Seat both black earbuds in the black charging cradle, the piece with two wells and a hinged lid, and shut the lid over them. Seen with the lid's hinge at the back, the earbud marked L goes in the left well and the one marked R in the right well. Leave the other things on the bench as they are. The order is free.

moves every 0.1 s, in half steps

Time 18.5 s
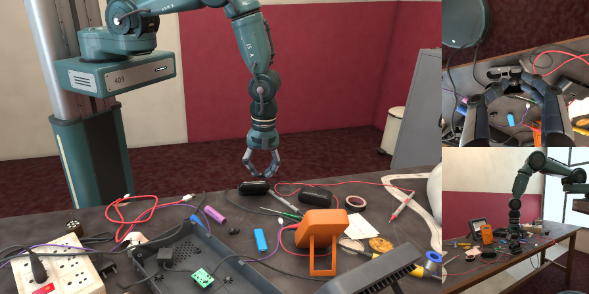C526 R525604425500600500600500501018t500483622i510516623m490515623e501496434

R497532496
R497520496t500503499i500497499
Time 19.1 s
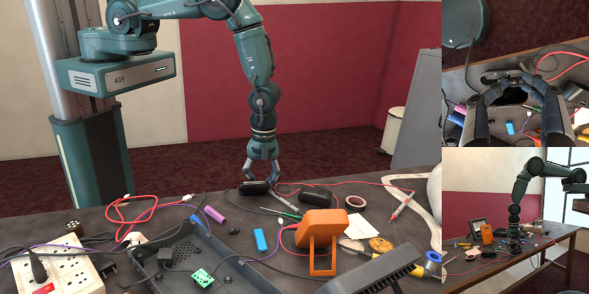C526 R525610425500600500600500501020t500482622i510517623m490515623e502501433

Ri500503500
Ri500503500m500504500
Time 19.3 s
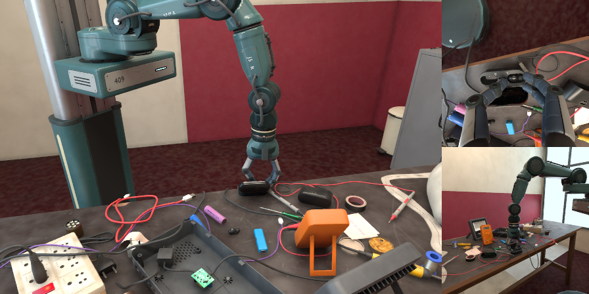C526 R525610425500600500600500501024t500480622i510519623m490518623e502501433

Rt500499500
hold
hold
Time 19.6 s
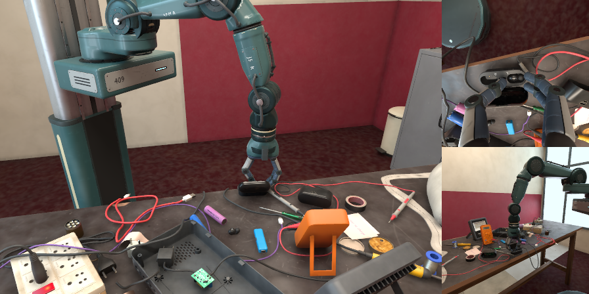C526 R525610425500600500600500501026t500480622i510520623m490520623e502501433

hold
R496484503t500496500i500504500m500504500
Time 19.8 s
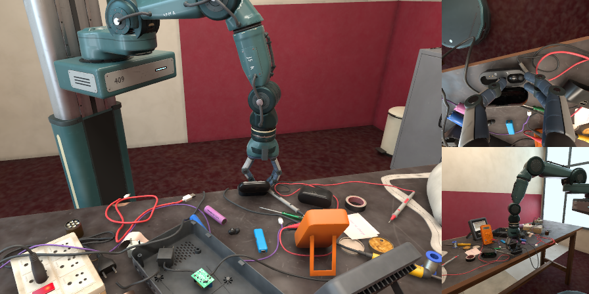C526 R525609425500600500600500501026t500479622i510520623m490520623e502501433

R497466505
R497446507
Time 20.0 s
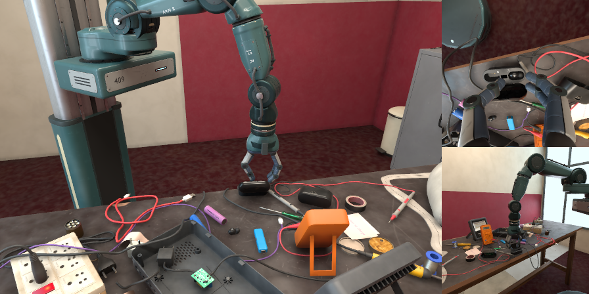C526 R525605425500600500600500500032t500476622i510523624m490523623e501497434

R492436499
R476452468500496500500
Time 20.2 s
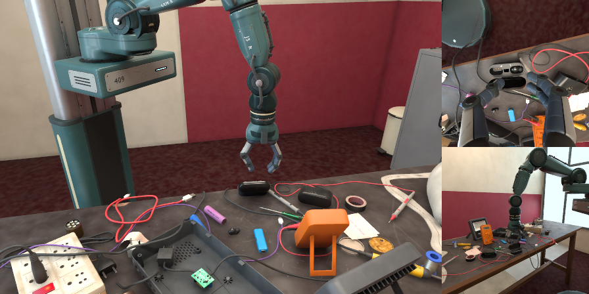C526 R525599425501600500600499501034t500476622i510524624m490524623e499491435

R461474432500490500500
R453494409500488502500
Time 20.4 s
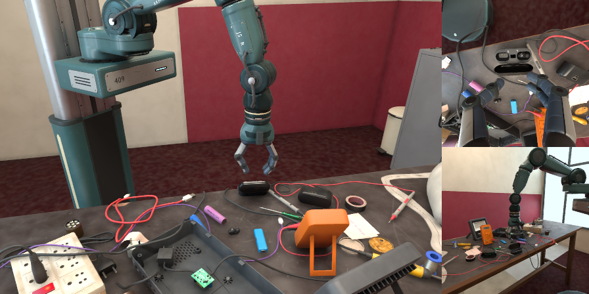C526 R520596416501600500600499505034t500476622i510524624m490524623e495489430

R450504403500486502500
R451506407500484500500
